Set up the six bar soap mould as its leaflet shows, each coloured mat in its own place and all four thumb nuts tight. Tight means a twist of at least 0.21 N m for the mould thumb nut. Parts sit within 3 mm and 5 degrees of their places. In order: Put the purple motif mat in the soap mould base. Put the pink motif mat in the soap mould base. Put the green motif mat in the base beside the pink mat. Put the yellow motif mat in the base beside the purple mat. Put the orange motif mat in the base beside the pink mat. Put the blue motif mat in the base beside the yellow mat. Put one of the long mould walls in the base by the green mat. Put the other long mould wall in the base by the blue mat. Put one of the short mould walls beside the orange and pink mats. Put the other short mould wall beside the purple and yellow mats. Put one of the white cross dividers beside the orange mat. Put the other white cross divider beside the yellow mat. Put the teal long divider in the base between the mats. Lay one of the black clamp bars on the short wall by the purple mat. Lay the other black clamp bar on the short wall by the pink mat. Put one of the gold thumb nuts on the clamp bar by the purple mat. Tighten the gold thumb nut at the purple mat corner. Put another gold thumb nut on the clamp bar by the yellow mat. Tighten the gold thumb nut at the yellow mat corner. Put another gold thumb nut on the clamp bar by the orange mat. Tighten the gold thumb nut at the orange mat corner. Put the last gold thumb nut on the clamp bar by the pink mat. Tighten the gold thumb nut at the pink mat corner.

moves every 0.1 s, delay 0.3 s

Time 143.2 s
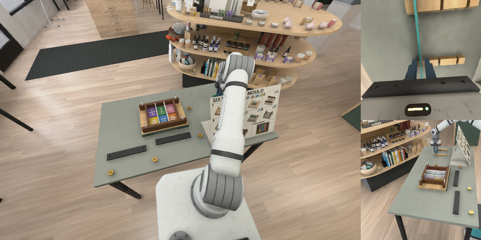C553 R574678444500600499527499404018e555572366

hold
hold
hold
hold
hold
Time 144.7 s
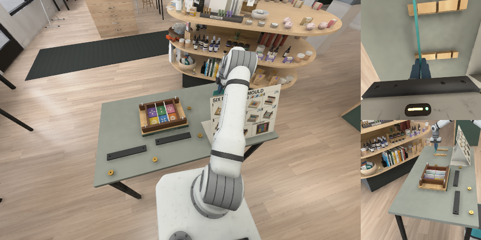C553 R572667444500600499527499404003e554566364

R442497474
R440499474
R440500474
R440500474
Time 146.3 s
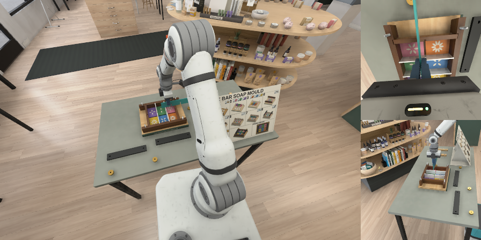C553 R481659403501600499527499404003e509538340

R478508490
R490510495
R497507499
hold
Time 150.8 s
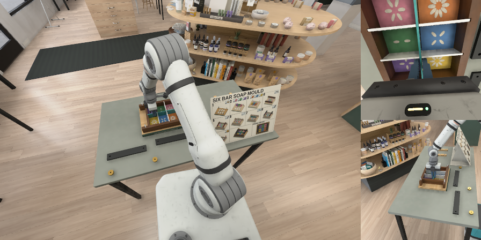C553 R461672394500600499527499404008e495546340

R478485467500500500540
R471494458500500500536
R467499451
R465500449
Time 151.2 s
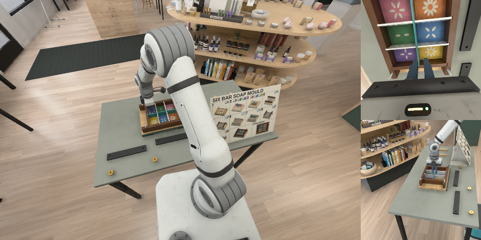C553 R458660390500600500527499404017e497538333

R465500448
R464500448
R464500449
R465502449
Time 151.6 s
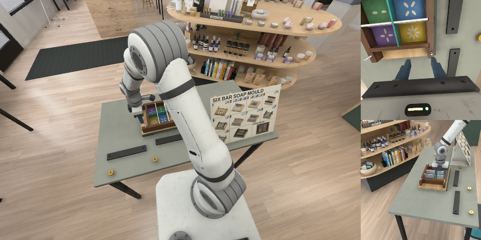C553 R445658371501600500527500404053e491534322

R466509449
R467517451
R471524460
R479528470
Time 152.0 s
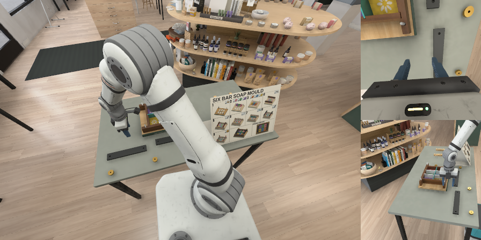C553 R431658350501600500527500404053e484533312

R488524483
R495516492
R498507498500501500500
hold
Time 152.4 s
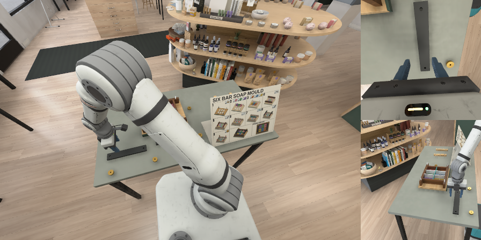C553 R420667333501600500527500404053e474538306

R500500500
hold
R501500500
R502503501
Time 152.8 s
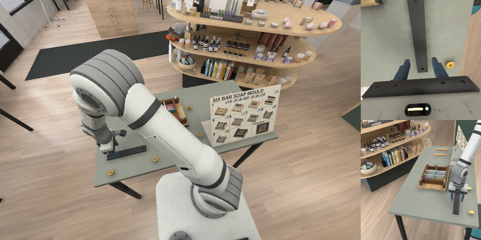C553 R418672331501600500526500404053e471541306

R504508501
R506515501500499500500
R507521501
R505524501
R502523501
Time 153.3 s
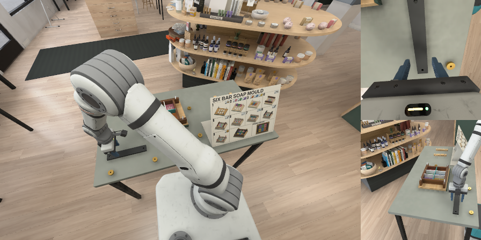C553 R419673331501600500526500404053e471541306

R500517501
R501511500
R500505500
hold
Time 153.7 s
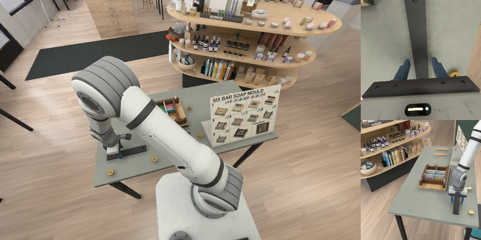C553 R421682331501600500527500404053e467546309

hold
R500500500500500500460
R500500500500500500460
R500500500500500500460
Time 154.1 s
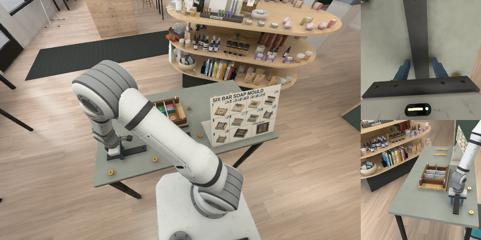C553 R421685331501600500527500404053e466548310

R500500500500500500460
R501499500500500500462
hold
hold
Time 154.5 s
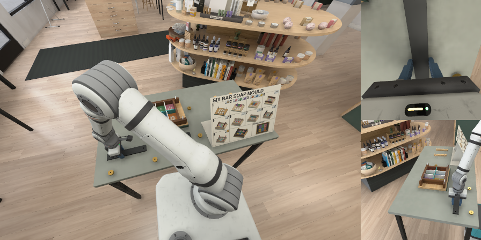C553 R421685331501600500527500404038e465548310

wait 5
R500492499
R500484499
R500472500
R500463501
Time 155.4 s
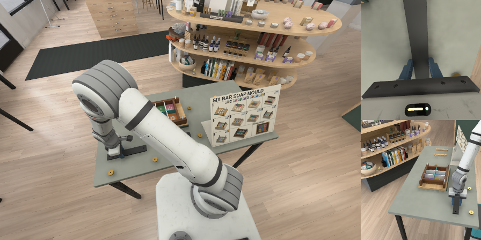C553 R421685331501600500527500404038e466548310

R504458503500497500500
R510458505500492500500
R520461512500483500500
R528467520500475499500
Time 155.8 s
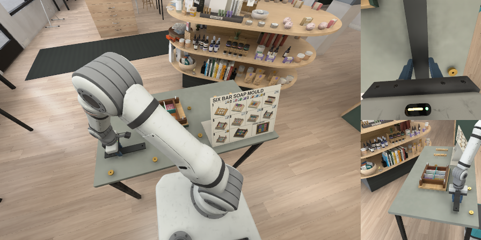C553 R421675331501600500527500404038e471542307

R534478530500467499500
R537490537500463499500
R535497542500461499500
R530499545500460499500
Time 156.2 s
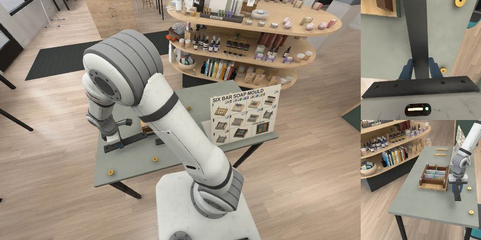C553 R428659336500600500548500412038e483532306

R524499549500459499500
R518500552501460500500
R512500553501461500500
R507500550501463500500
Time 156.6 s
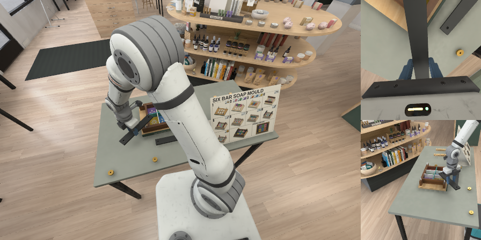C553 R442657353500600500587499450038e491530313

R502501542501469499500
R500504532501476500500
R499507518501486500500
R500509508500494500500
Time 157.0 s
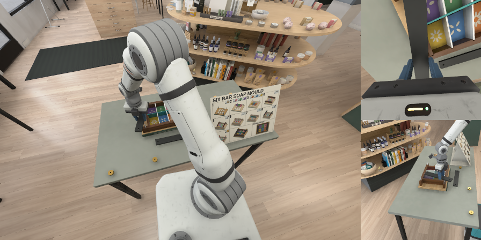C553 R447657374500600500600500504038e492534324

R499506502
hold
R500499500501500500500
hold
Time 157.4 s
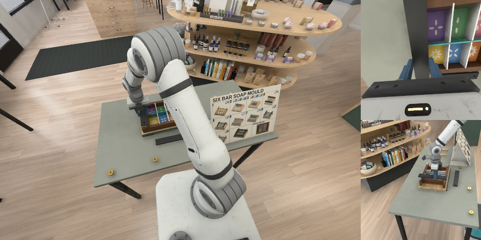C553 R447660383501600500596500527038e491539329

hold
hold
R500500499
R500501499
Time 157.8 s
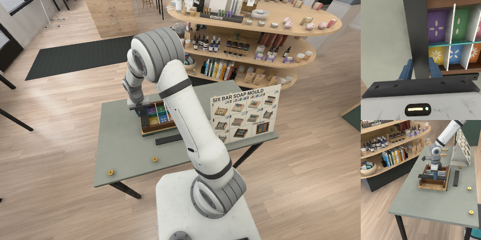C553 R447661383501600500596499527038e491539330

R500503500
R500505500
R500505500
R500505500
R500505500
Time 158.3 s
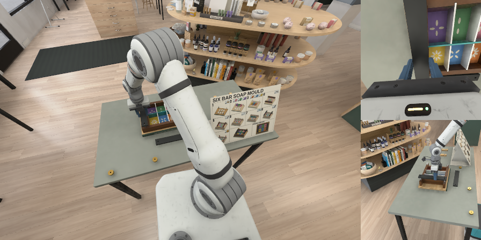C553 R447662383501600500596499527038e490540330

R500505500
R500505500
R500505500
R500505500
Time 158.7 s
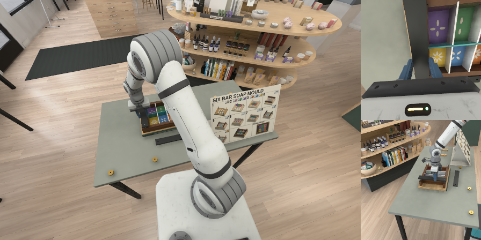C553 R447664383501600500596499527038e490541331

R500505500
R500505500
R501505499
hold
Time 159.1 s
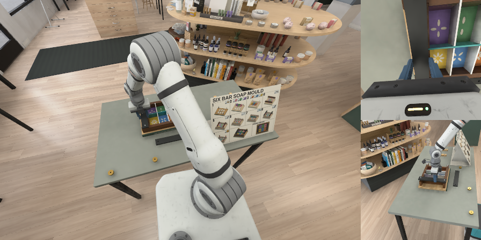C553 R447667383501600500596499527038e489542332

R500500500
hold
hold
R500500500500500500514
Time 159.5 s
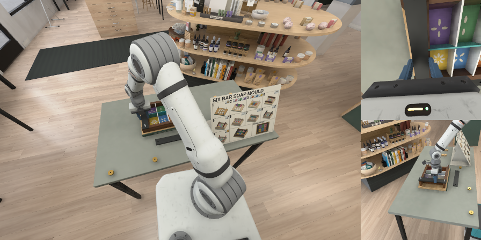C553 R447669383501600500596499527038e488543333

R500500500500500500505
hold
hold
hold
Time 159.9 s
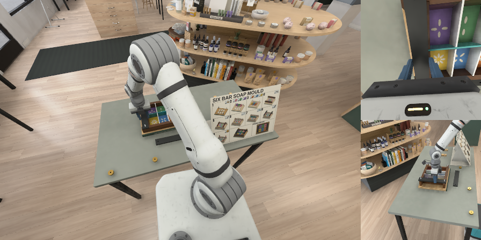C553 R447669383501600500596499527044e488543333

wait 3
R500493499
R501485499500499500510
R505477498500496500500
R511473495500492500500
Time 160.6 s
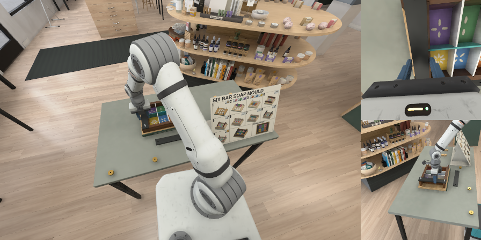C553 R447669383501600500596499527043e488543333

R521479490500484500500
R531489485500475500500
R540497482500468500500
R546499480500463500500
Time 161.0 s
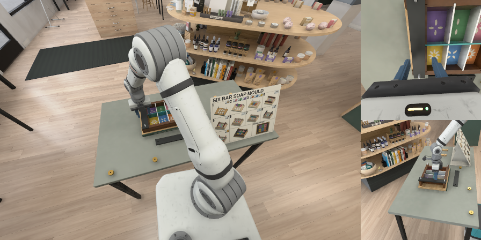C553 R450659382500600500594499535053e492538329

R549499478499461499500
R549499478499460499500
R548501478500460499500
R549503478500460500500
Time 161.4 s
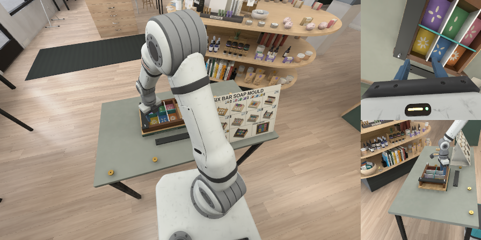C553 R467658374500600500567500574053e501530324

R548509478500461499500
R545516480500464499500
R536524483500470499500
R527528487500477499500
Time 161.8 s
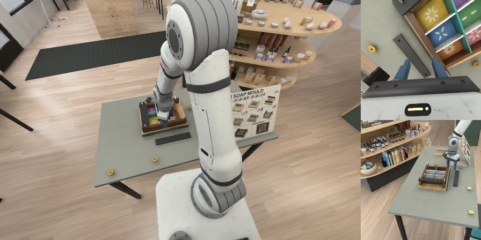C553 R487658365499600500517500599053e511524318

R516523493500486499500
R508515497500494500500
R503507499
hold
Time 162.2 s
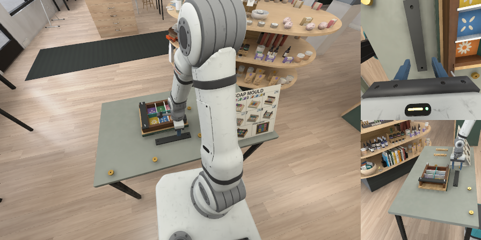C553 R501668359500600500478500598053e516525321

hold
hold
R498503499
R495508499
R494515499500499500500
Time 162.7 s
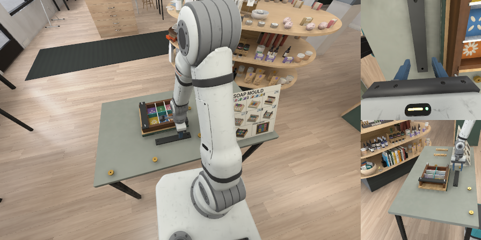C553 R502671358500600500475500597053e515527325

R494521499
R496524499
R497523499
R499518500
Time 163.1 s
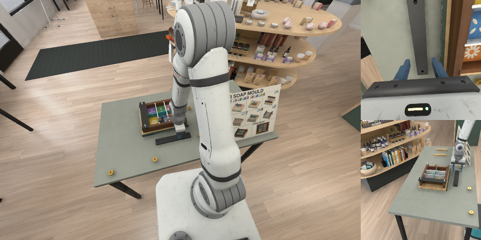C553 R500674358500600500475500597053e513529327

R500511500500500500500
R500505500
R500501500
hold
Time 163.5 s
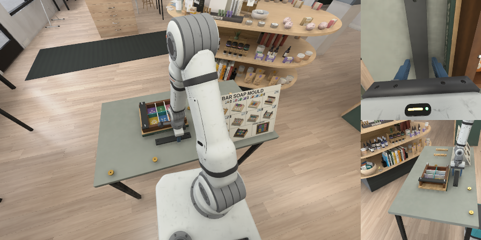C553 R499683358500600500475500597053e509535335

R500500500500500500460
R500500500500500500460
R500500500500500500460
R500499500500500500460
R500499500500500500460
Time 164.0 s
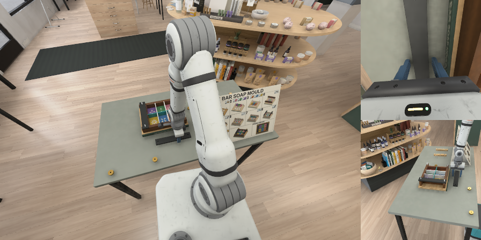C553 R499685358500600500475500597053e509536336

R500499500500500500490
R500500500500500500490
R500500500500500500490
hold
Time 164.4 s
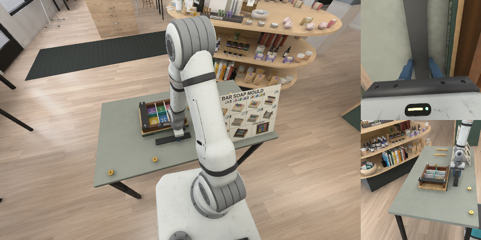C553 R499685358500600500475501597038e509536336

hold
hold
hold
R500493500
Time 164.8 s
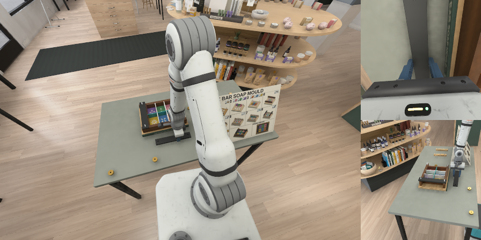C553 R499685358500600500475501597038e509536336

R500485500
R500473499
R500463499
R501458503500503500500
